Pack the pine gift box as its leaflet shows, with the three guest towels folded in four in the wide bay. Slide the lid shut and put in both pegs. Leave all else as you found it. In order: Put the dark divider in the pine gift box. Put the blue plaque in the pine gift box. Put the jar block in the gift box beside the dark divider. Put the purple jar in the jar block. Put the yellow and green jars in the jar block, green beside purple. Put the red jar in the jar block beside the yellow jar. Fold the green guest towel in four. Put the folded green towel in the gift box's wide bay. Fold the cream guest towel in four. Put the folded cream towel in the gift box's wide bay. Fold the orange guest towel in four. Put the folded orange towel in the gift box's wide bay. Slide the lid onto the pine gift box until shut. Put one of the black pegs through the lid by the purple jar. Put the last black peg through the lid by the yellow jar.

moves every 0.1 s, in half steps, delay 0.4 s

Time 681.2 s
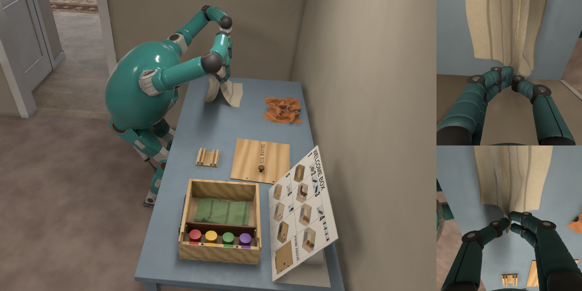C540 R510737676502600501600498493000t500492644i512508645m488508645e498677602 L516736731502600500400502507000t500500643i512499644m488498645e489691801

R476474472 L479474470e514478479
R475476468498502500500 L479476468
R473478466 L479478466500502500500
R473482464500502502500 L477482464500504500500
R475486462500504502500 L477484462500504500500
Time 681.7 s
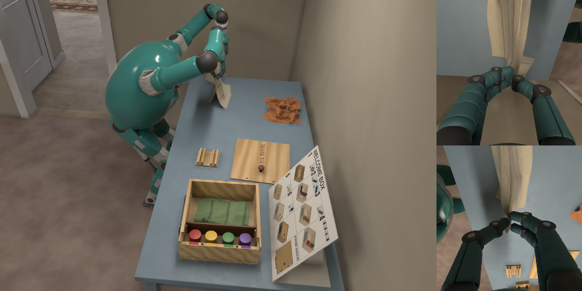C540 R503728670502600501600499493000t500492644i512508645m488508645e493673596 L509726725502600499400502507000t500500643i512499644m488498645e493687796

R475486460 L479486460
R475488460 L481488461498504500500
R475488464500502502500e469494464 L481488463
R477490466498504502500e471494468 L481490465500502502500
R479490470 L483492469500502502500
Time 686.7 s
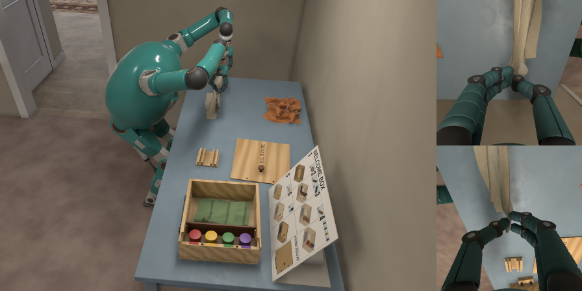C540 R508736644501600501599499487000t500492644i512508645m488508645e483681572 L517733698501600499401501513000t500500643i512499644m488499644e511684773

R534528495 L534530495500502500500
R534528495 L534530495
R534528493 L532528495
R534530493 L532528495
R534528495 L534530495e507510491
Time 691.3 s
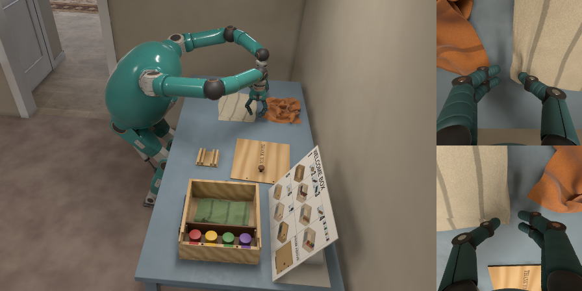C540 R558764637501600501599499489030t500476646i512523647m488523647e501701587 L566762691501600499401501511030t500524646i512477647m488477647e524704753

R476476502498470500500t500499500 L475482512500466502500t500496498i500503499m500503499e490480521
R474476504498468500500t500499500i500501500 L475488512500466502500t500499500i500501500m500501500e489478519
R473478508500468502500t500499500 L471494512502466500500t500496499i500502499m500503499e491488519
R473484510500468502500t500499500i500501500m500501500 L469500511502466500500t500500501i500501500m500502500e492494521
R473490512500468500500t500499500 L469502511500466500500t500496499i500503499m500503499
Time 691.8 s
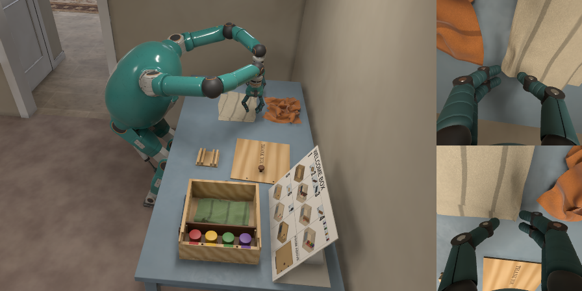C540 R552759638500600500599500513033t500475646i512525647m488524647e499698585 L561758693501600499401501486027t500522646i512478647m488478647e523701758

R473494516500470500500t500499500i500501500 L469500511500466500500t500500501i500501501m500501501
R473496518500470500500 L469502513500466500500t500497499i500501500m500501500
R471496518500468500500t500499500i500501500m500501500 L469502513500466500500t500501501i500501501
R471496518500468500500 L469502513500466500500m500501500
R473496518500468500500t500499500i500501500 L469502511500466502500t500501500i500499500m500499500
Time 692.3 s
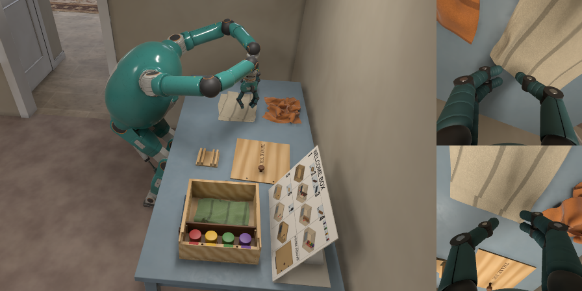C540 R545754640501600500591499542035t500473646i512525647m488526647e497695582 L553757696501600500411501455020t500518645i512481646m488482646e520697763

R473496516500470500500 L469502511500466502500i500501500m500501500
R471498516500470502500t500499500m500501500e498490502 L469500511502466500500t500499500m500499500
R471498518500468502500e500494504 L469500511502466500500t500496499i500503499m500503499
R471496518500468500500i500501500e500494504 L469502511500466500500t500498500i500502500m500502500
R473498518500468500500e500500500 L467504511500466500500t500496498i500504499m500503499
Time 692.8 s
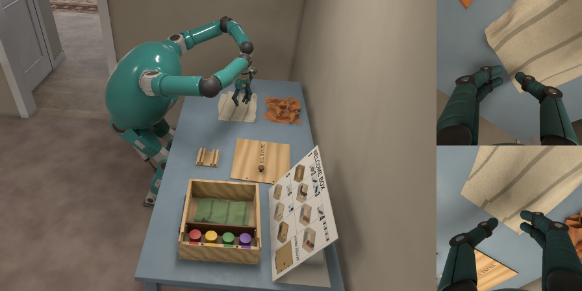C540 R537753645502600500574499567037t500472646i512527647m488527647e497695582 L544758700501600500430501428020t500519646i512482647m488482646e518696769

R473496518500468500500t500499500m500501500e502498506 L467502513500466500500t500500501i500501501m500502501
R471496518500468500500 L469502513500466500500t500497499i500502499m500502499
R471494518500470500500i500501500 L471500510500466500500t500501501i500500501m500501501e489490513
R471498518500470500500 L471500508502470502500t500497499i500503499m500502499e491486509
R473498516500470500500 L475502508502474502500t500501501i500500501m500500501
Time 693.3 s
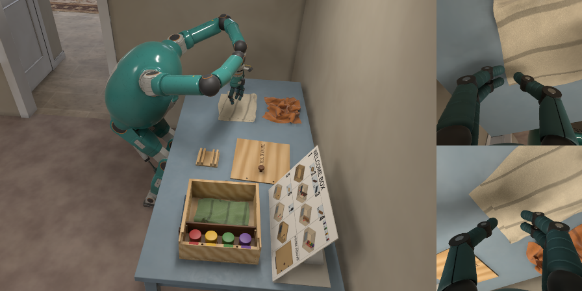C540 R529752650501600500551499586039t500471646i512527647m488527647e496694582 L535758703501600501457501410014t500515644i512485646m488484646e515694773

R477496514500472500500 L483510507500482500500
R481498514500478500500t500499500m500501500 L490516505500490500500
R485498511500484500500 L496522500500496500500
R491500507500488500500 L500524498
R496500502 L500516500
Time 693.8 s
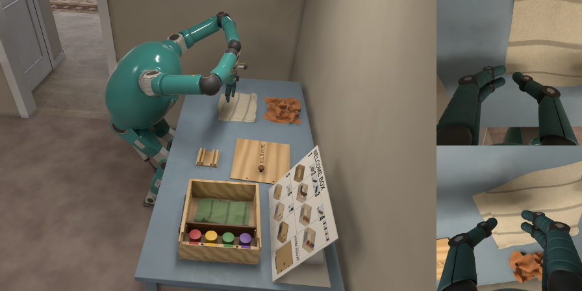C540 R522751655502600501524499597040t500471646i512528647m488528647e497693583 L528759705500600502483502401011t500514645i512486646m488486646e512692777

hold
hold
hold
L502508500496500500500t500497499i500503499m500502499
L502514500494500500500t500492497i500506498m500506498
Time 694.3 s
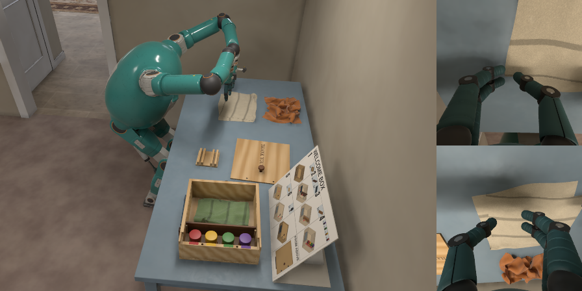C540 R519751657502600501513499599042t500470646i512528647m488529647e497693584 L527764706501600501486502401013t500515646i512485647m488485647e513694777

L502518502492500503500t500495500i500506500m500505500
L504516502492500503500t500497501
L504514500494500500500t500498502i500503501m500503501
L500514500t500496500i500505500m500504500
L500512500t500495500i500505500m500505500
L500510500t500497499i500502499m500502499
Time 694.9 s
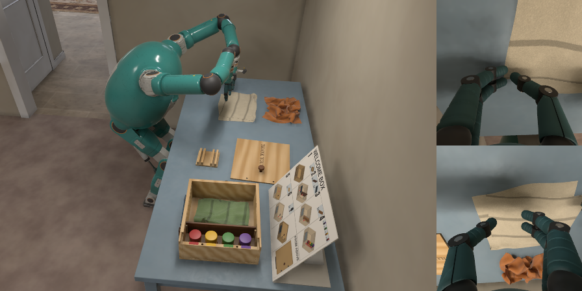C540 R519751657502600501513499599042t500470646i512528647m488529647e497693584 L528767706499600497486497401003t500510644i512490646m488490646e512696779

L500508500t500491496i500507497m500507497
R500500500 Lt500484491i500512494m500512494
Lt500480489i500515493m500515493
Lt500483490
hold
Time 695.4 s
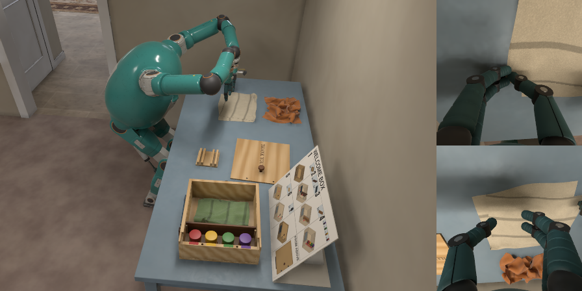C540 R519751657502600501513499599042t500470646i512528647m488529647e497693584 L528769706500600495486495401000t500506645i512496646m488494646e512698780

L498504500
L492504499
L488504497
L488504495
L488504495
L486504497
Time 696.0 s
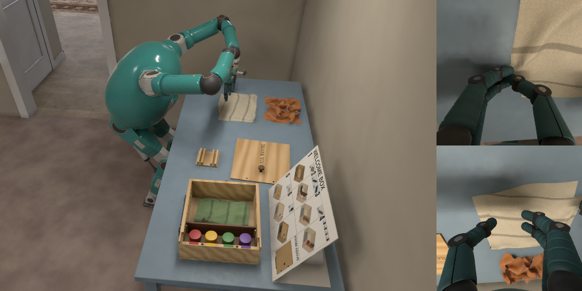C540 R519751657502600501513499599042t500470646i512528647m488529647e497693584 L528770706500600495486495401000t500501643i512500644m488498644e512698780

L486504497
L486504495
L486504495
L486504495
L488504497
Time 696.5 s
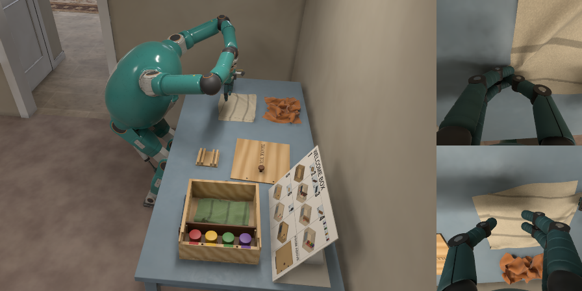C540 R519751657502600501513499599042t500470646i512528647m488529647e497693584 L525770705500600495486495401000t500501643i512500644m488498644e512698780

L488504497
L486504495
L486504495
L486504495e502494496
L486504495
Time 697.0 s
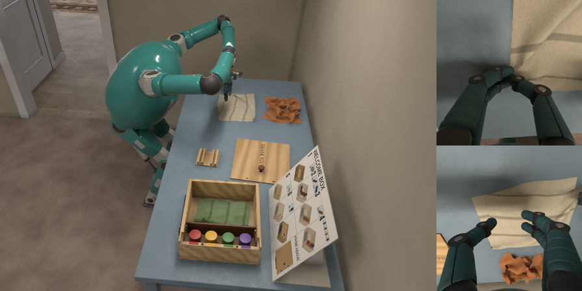C540 R519751657502600501513499599042t500470646i512528647m488529647e497693584 L522770703500600495486495401000t500501643i512500644m488498644e513698779

L488504497
L492504499
hold
hold
L492504501
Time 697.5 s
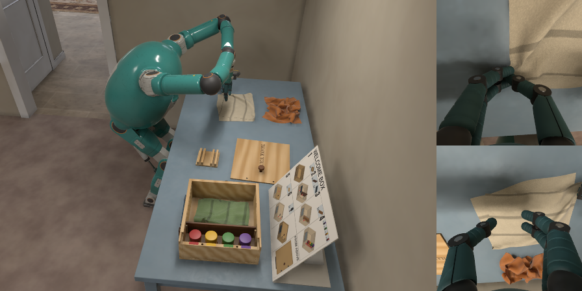C540 R519751657502600501513499599042t500470646i512528647m488529647e497693584 L518770702500600495486495401000t500501643i512500644m488498644e513697778

L486504501
L482504501
L482504501
L482504501
L482504503
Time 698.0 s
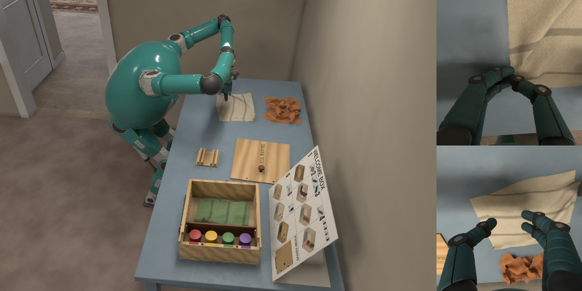C540 R519751657502600501513499599042t500470646i512528647m488529647e497693584 L517770702500600495486495401000t500501643i512500644m488498644e513696778

L482504503
L482504501
L484504501
L482504503
L482504503
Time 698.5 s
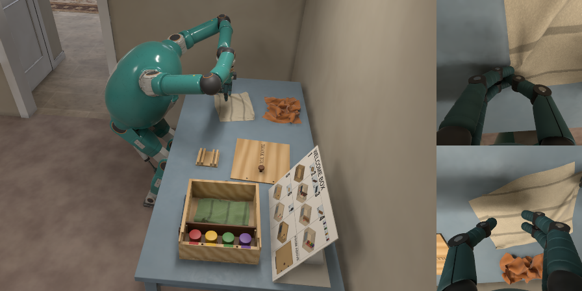C540 R519751657502600501513499599042t500470646i512528647m488529647e497693584 L512770702500600495486495401000t500501643i512500644m488498644e513696778

L482504501
L482504501
L484504501
hold
L496504502
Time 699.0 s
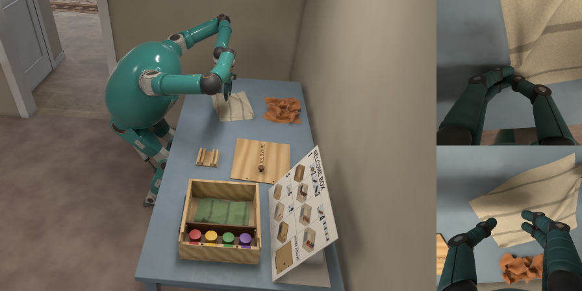C540 R519751657502600501513499599042t500470646i512528647m488529647e497693584 L508770703500600495486495401000t500501643i512500644m488498644e512696779

hold
hold
R503500488 L500500500
R508500473 L500494500
R515500457 L502490500
R520500444 L502486500e494484502
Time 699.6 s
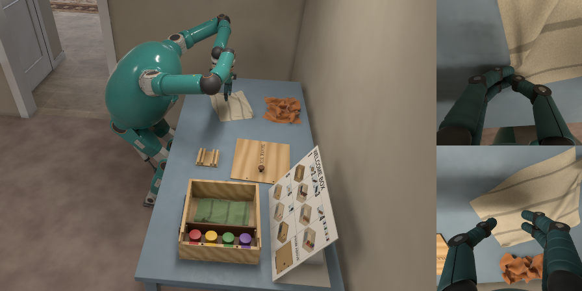C540 R519751657502600501513499599042t500470646i512528647m488529647e497693584 L506770703500600495486495401000t500501643i512500644m488498644e512696779

R523500434 L502486500
R523500432 L504484500
R520502444500508502500e475500470 L504486498
R517504461500518502500 L504488498
R512506479500526500500 L504488496
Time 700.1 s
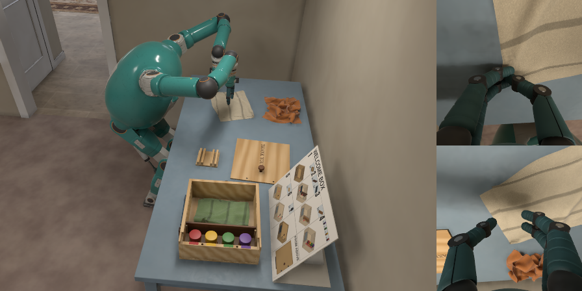C540 R522751646502600501513499599042t500470646i512528647m488529647e494694578 L506768703500600495486495401000t500500643i512500644m488498645e512694779

R509508491498530500500 L504490494t500488493i500508495m500510495
R510508495498534500500 L503490492500496500500t500494496i500503498m500505498
R510508495500534500500 L505492490500494500500t500504500i500495501m500497500
R508508495502534500500 L507492485502492500500t500513502i500487503m500490502
R508508495502532500500 L509494481502490502500t500511502i500489503m500492502
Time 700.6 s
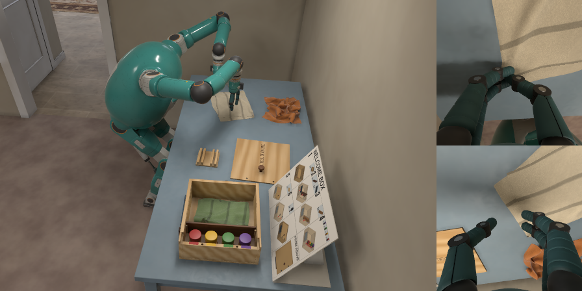C540 R527752635502600501528498596042t500470646i512528647m488529647e488695570 L507764702500600495486495401000t500500643i512500644m488498645e511692779

R508508495500532500500 L510494475502488502500t500515503i500485503m500488502
R508508495500534500500 L510494471504488500500t500508501i500492501m500494501
R508508495500534500500e500492504 L510492469504488500500t500508501i500492500m500492500
R508508495500532500500t500501500e500494502 L512492469502486500500m500495500
R510508497500532500500 L512494469502486500500t500506500i500494500m500493500
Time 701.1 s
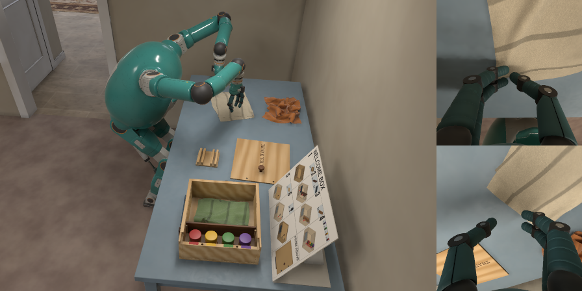C540 R529754634501600501556498583042t500470646i512528647m488529647e488696570 L508762698499600496493496400004t500511644i512490647m488490646e513691775

R510508497500534500500 L512494469502486500500t500504500
R508508495502534500500 L512494469502488500500t500505500i500495500m500494500
R507508493502532498500 L510494471502488500500
R507508493500532500500 L508494475502490500500t500504500i500496500m500496500
R508508495500532500500 L506496479502492500500t500503500i500496500m500497500
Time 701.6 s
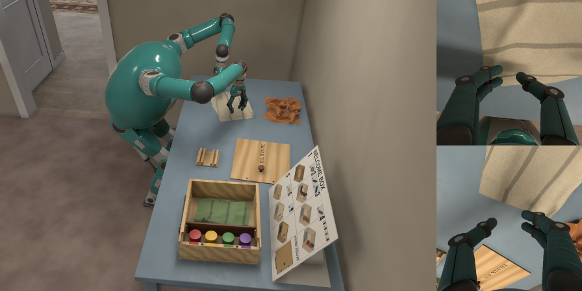C540 R532756633501600500579499561041t500470646i512528647m488529647e489696570 L511760690499600499506499400024t500521645i512480647m488480647e517690765

R508508497500530500500 L507496483502492500500t500503500m500497500
R508506495500528500500m500499500 L507496485502492500500t500503500i500497500m500497500
R506504498500522500500 L505498488
R504504498500514500500e498494500 L503498492500496500500
L502498496500498500500
